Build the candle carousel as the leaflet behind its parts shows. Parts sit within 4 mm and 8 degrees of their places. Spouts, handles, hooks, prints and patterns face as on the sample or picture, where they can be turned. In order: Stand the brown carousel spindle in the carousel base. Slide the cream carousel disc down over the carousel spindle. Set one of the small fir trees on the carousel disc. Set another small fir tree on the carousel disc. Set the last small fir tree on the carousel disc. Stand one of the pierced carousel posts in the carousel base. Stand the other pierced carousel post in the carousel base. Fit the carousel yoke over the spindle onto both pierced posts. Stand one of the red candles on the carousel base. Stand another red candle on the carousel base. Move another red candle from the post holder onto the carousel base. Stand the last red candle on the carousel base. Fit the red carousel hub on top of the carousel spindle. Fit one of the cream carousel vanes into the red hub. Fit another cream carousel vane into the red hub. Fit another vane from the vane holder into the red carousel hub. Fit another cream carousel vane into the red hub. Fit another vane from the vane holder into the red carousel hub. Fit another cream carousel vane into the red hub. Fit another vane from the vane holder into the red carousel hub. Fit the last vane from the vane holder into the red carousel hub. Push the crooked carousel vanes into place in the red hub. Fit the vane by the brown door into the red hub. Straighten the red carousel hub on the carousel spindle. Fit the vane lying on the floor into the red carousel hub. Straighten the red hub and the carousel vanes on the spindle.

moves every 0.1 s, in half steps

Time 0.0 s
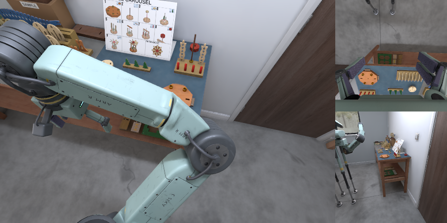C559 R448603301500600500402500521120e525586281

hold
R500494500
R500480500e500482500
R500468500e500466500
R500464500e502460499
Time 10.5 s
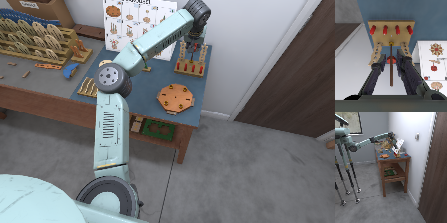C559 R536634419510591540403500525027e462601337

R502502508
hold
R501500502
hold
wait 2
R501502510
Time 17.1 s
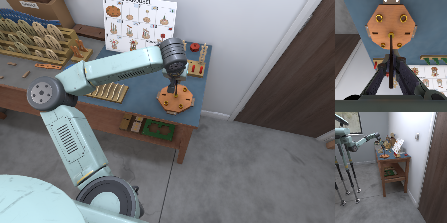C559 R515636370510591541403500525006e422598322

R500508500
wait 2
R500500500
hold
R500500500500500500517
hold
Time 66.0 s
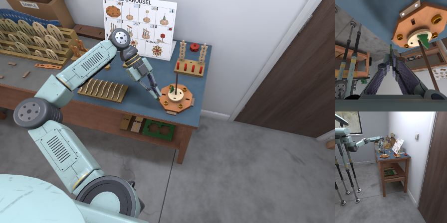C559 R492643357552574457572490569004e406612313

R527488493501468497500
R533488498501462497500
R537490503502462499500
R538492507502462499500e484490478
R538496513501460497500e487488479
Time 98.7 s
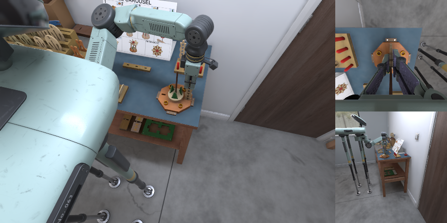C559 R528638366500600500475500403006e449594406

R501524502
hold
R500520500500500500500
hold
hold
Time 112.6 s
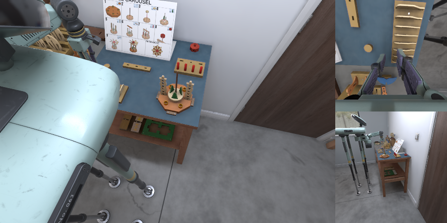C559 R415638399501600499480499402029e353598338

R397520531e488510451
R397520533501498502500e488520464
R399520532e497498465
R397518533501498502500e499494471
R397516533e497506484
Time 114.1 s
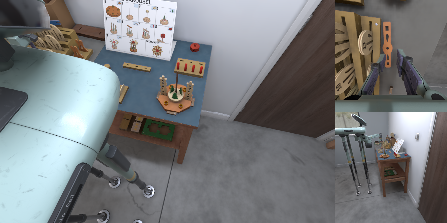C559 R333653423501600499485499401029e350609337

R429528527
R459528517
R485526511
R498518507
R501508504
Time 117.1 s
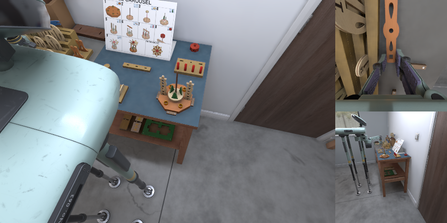C559 R324666427500600500484500401021e350615341

R512498479500510500500
R515498476500514500500
R514502477500512500500
R511502482499508498529
hold
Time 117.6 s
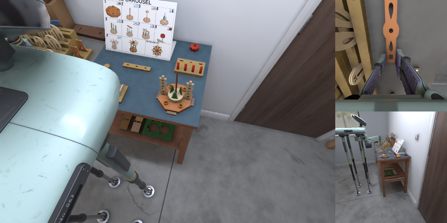C559 R327666421500600500475500403025e348615334

hold
R500502500500500500500
hold
hold
hold
hold
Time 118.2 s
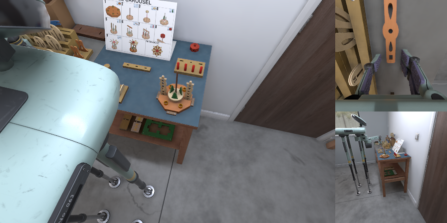C559 R327666421500600500475500403051e348615334

R508498498
R518496496
R533492491
R544492488
R553496487
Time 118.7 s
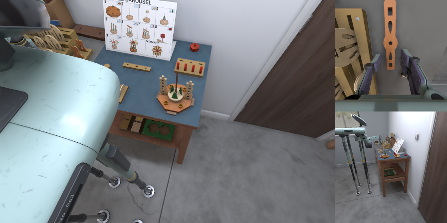C559 R335665419500600500475500403051e348615331

R551500488
R537502490
R523502495
R511502496
R504502499
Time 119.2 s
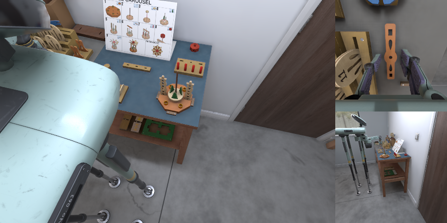C559 R342665417500600500475500403051e348614328

hold
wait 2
R501502502
R501504504500498500500
R499504504
R499504503
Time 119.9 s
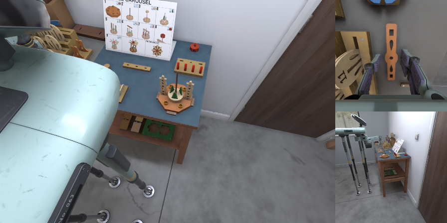C559 R342666418500600500476500403051e348615328

R500502500
hold
hold
R500500500500500500473
hold
hold
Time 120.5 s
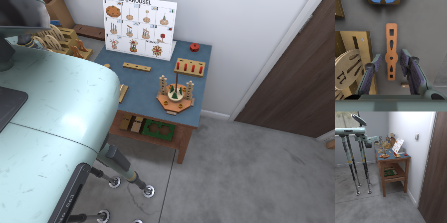C559 R342666418500600500476500403046e348615328

hold
hold
hold
hold
hold
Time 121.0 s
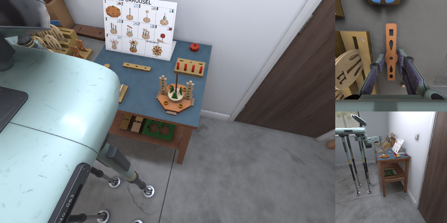C559 R342666418500600500476500403032e348615328

hold
hold
hold
hold
R502488499
R505474496
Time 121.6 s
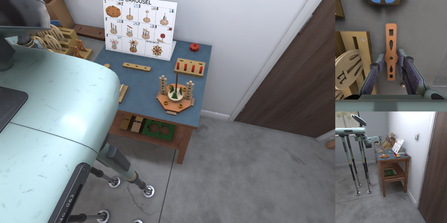C559 R342665418500600500476500403032e348615328

R522456491
R541444483
R561434474
R576432467
R579434466
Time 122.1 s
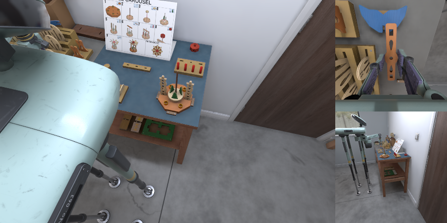C559 R354651413499600501476500403032e349607324

R584432467
R581432465
R583432465
R584436467
R584440467
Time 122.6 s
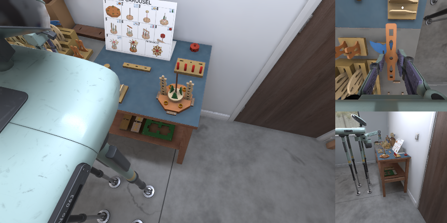C559 R375634404499600501476500403032e352597320

R584446467
R582456467
R583464469e506484513
R581470472e501494523
R578478475e500498527
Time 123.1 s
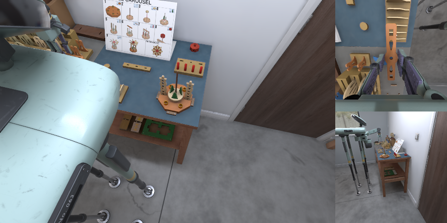C559 R397622396499600501476500403032e354590321

R577484473e502498531
R577488473e503498535
R574492476e503500541
R570496477e508492537
R570496477e508494544
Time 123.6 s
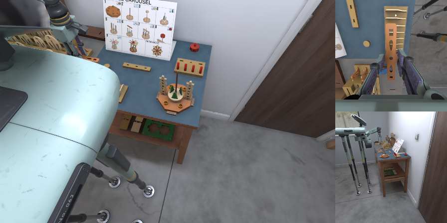C559 R416619389499600500476500403032e355589330

R570496477e508498552
R570498477e510500558
R569498480e514494556
R569496478e518500568
R569496478e523498572
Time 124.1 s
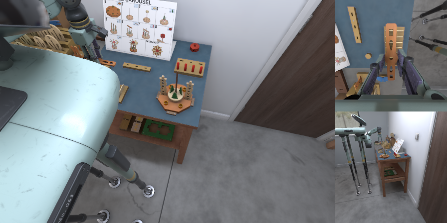C559 R435618383500600500476500403032e359588345

R569498478e528498573
R569498478e534490567
R569498478e540486565
R569496478e542474554
R569496478499502498500e546476552
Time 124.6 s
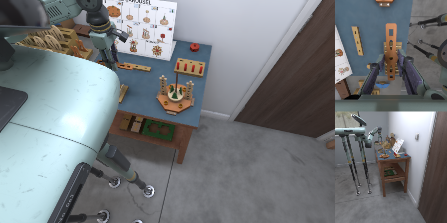C559 R453618377500600500476500403032e368584362

R568496476e552480557
R570498477e556476551
R569498478e562480556
R570498477e570494568
R569496478e576504574
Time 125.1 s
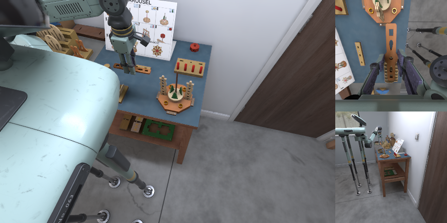C559 R471617371500600500476500403032e384579378

R569496478e584508572
R569496478e589510568
R568498476e586500550
R569498478e587500543
R569498478e594510543
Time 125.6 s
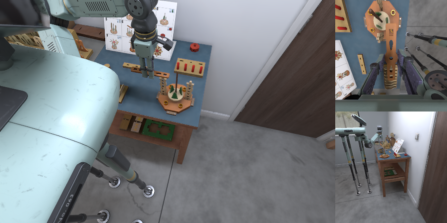C559 R489616365500600500476500403032e407579393

R569498478e594510537
R565498479e580496519
R547496483e557494507
R532498488e540502508
R517500494e526512510
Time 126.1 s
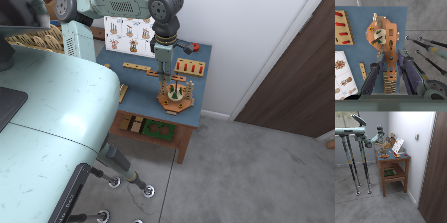C559 R504615360500600500476500403032e426580399

R508500499e520514510
Re511510507
hold
hold
hold
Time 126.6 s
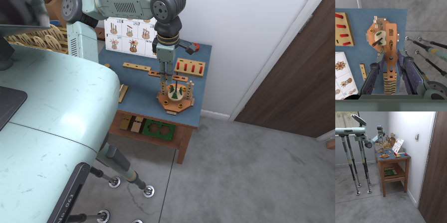C559 R505615360500600500476500403032e428582400

R506500506
R513500515
R526500527
R534500535500502500500
R538502538
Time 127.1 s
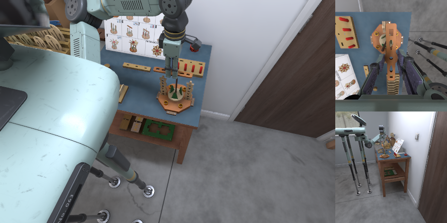C559 R511615366500600499475499403032e431582401

R534506535
R519512521
R509516508
R500518500
R500516500
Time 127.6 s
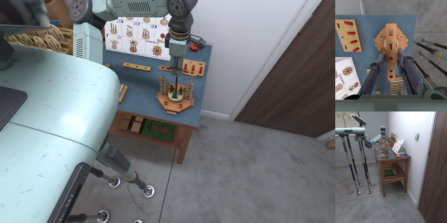C559 R514619370500600500475500403032e434584402

R500510500
hold
hold
R498520501
R498538501
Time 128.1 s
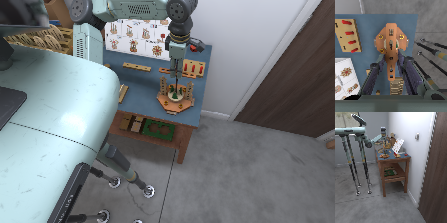C559 R514623370500600500475500403032e434585403

R498540501
R500530500
R500520500
R500516500
R500516500
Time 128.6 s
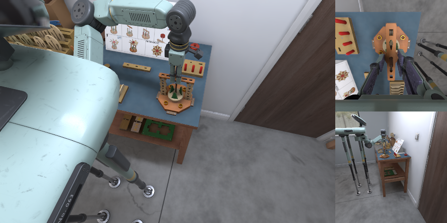C559 R514629370500600500475500403032e433588404

R500518500
R500526500
R501530502
R501528502
hold
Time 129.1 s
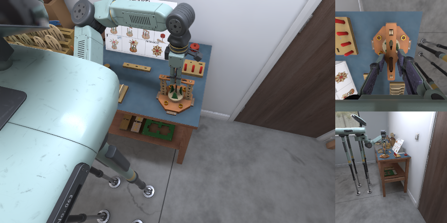C559 R514631370501600500475500403032e433590405

hold
hold
R502520499
R502524499
R502524499
hold
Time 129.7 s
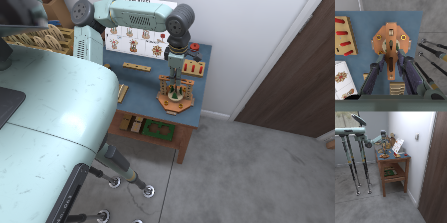C559 R514632370500600500475500403032e433590405

hold
R503512501
R503504501
R503502501
R502502499500500500515
hold
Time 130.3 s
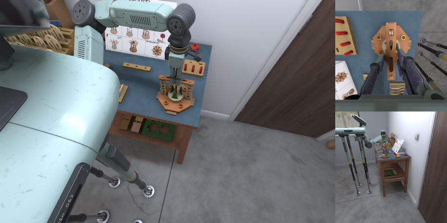C559 R514632370500600500475500403034e433590404

hold
hold
hold
hold
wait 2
R500486500
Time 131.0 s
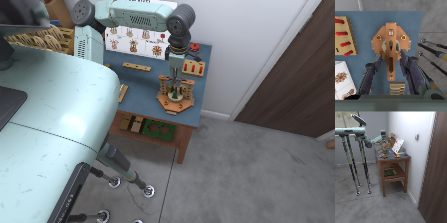C559 R514632370500600500475500403047e433590405

R504472501500500500479
R525462505
R548462512500498500500
R565478519501490504500
R572494521502480506500
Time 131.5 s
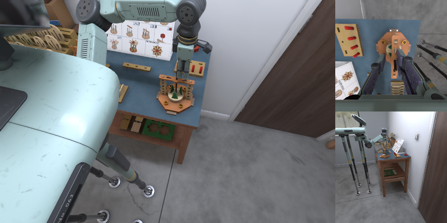C559 R523624372499600500478499403026e441585402

R557504520502472508500
R540506521503466510500
R528508521501462510500e540500493
R524508522501460510500e543522503
R522512522499462511500e537522503
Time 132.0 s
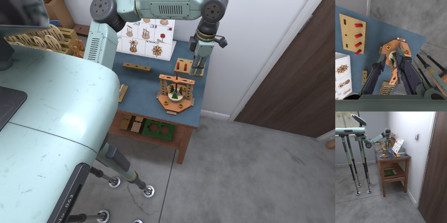C559 R533625377490599499508500400026e454584400

R520512523499462511500e531512498
R517512526499462511500e523502495
R513514527497464511500
R511514528495464510500
R510514526497464509500
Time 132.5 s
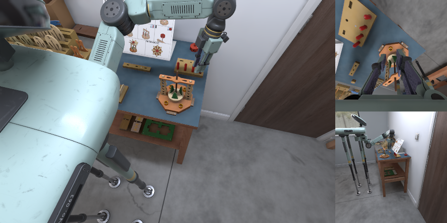C559 R538629384481598491541500409026e461586399

R511514528497462509500
R511514528494462508500
R511514528492462509500
R511516528492462509500
R510516526492464509500
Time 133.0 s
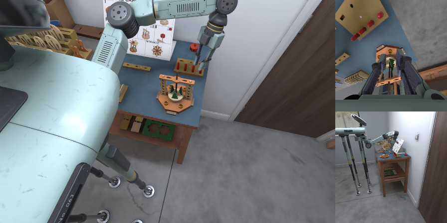C559 R541633392478595478570500428026e465589399

R510514526492464507500
R511514528492462507500
R511514528491462505500
R511514528491464505500e505508503
R513514527491464505500e504506501
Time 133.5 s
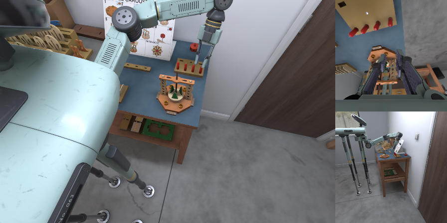C559 R543636399482591463590500456026e467593400

R513514527491462505500
R513516527490462503500
R511514528490464501500
R511514528490464501500
R513522527490468501500
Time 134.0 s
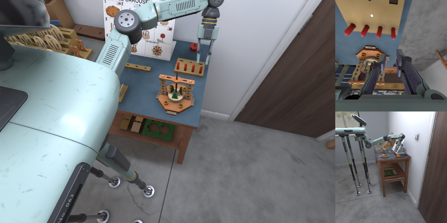C559 R547640406494587451599500488026e467598402

R513530527492472501500
R509532520496482499500
R503526510
R501516502
R500510500
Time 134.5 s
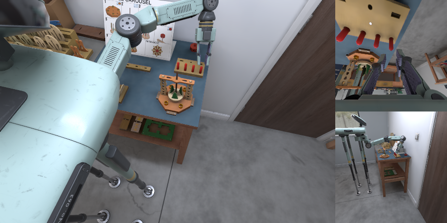C559 R549647410501585447600500502026e467602404

R500504500
hold
hold
R500510500
R498522501
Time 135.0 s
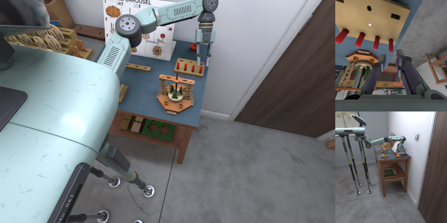C559 R549649410501585447600500501026e467603404

R498536501
R498542501
R500540500
R500530500
R500516500
